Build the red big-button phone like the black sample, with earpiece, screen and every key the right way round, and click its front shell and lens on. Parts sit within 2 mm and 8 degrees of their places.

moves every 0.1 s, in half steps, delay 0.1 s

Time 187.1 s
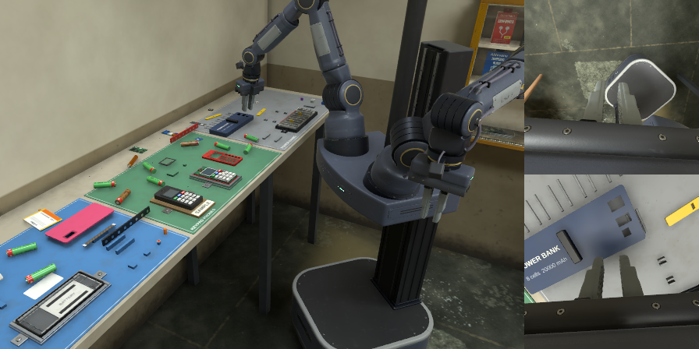C529 R485656665489598514581500559019e539545624 L589631437500600500420500560015e650559484

R521500629492562496500
R521500626492560498500
R521500626492560498500
R522504628490562500500
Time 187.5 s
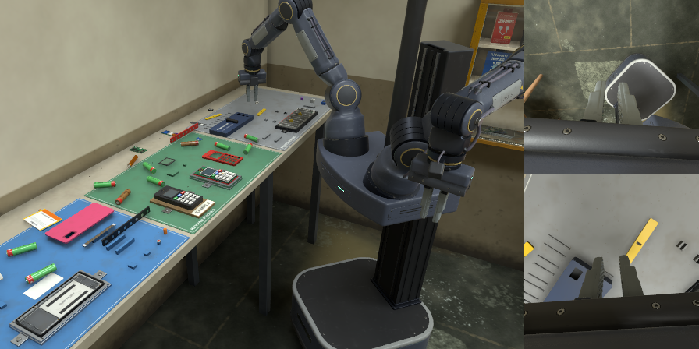C529 R489656692498599511598500517019e526554631 L589631437500600500420500560015e650559484

R521514626491562501500
R518530607492562503500
R516542579492558503500
R509540545495546503500
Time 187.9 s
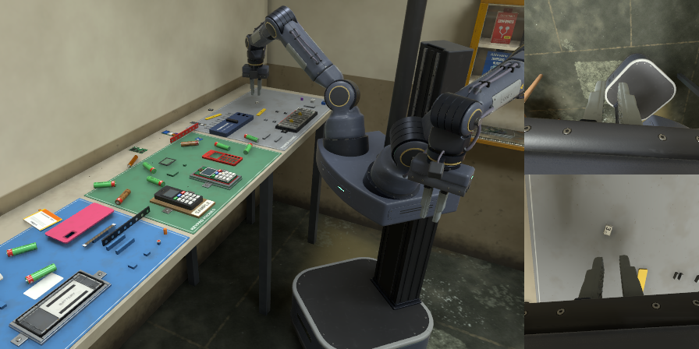C529 R493659718501600503596500472019e515570647 L589631437500600500420500560015e650559484

R504532517497530502500
R501516502499514503500
R500504500501504502500
hold
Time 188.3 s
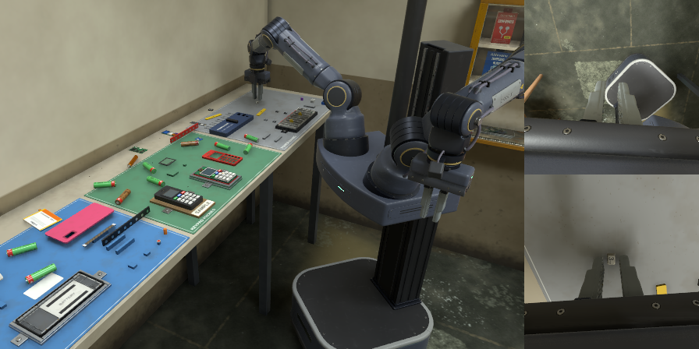C529 R495666724500600499586500449019e513579654 L589631437500600500420500560015e650559484

hold
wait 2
R501498497
R502498496
hold
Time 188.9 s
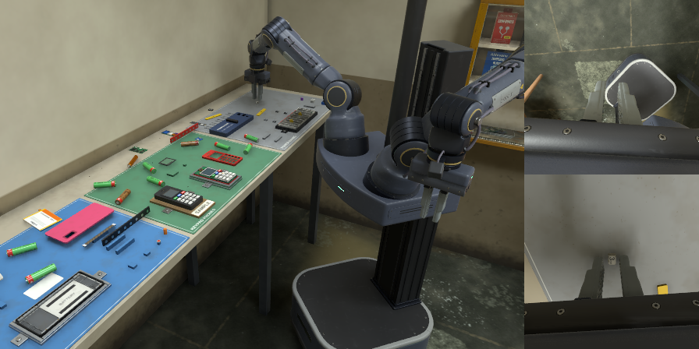C529 R494666724500600500586500449019e513578653 L589631437500600500420500560015e650559484

R502498499
hold
hold
R499508498500508500500
R499516498500514500500
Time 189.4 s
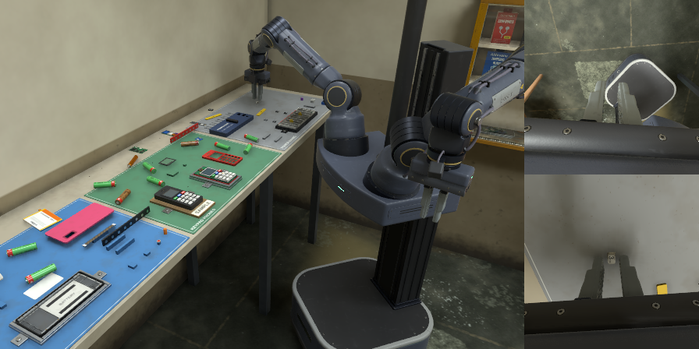C529 R494666723500600500586500449019e513578653 L589631437500600500420500560015e650559484

R501516497
R502512499500504500500
hold
R500502500
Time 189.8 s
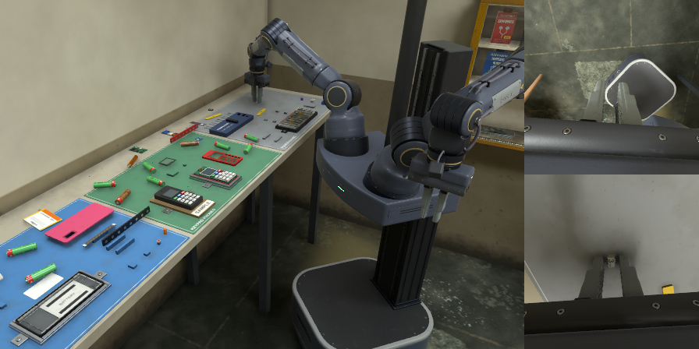C529 R494670723500600500582500443019e512580654 L589631437500600500420500560015e650559484

hold
hold
R502498499500500500490
hold
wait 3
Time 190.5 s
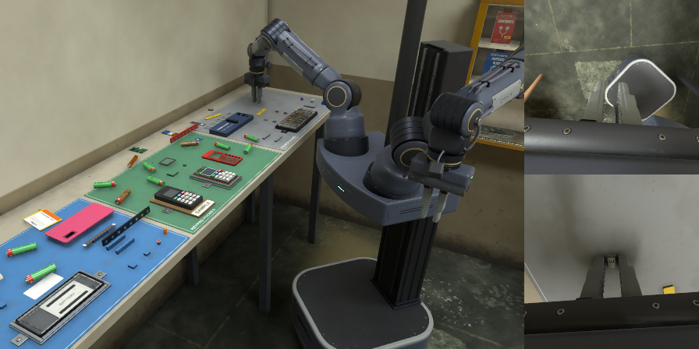C529 R494670723500600500582500443010e512580654 L589631437500600500420500560015e650559484

R502500499500500500497
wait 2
R502496499
R502480499
R500462493500496500500e501482484
